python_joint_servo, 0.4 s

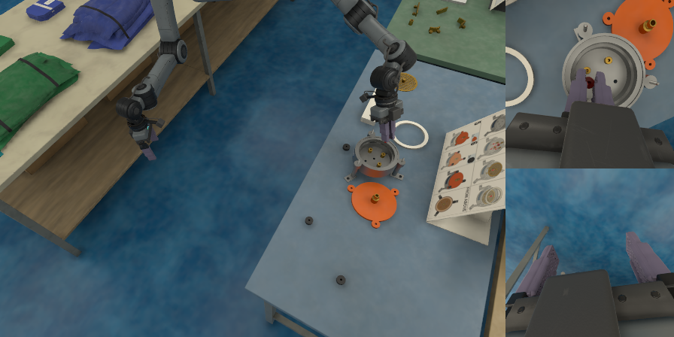R joints 9 -3 14 91 18 -97 53, 484 -325 30, 9 10 -99, -99 -9 -9, 94. L joints 24 47 -4 77 -67 -52 90, 573 551 151, 42 21 -88, 44 -90 0, 13. Torso joints 546. Base. Camera 1257 115 1041, -54 -3 -84, 2 100 -5
right.servo_j([0.160, -0.050, 0.248, 1.596, 0.307, -1.687, 0.931])
right.gripper.move(0.094)
left.servo_j([0.420, 0.822, -0.062, 1.337, -1.168, -0.899, 1.575])
left.gripper.move(0.013)
torso.move(0.546)
base.move(0.000, 0.000, 0.000)

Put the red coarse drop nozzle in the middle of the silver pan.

right.servo_j([0.161, -0.051, 0.249, 1.595, 0.307, -1.687, 0.930])
left.servo_j([0.440, 0.763, -0.174, 1.250, -0.972, -0.878, 1.441])
left.gripper.move(0.000)
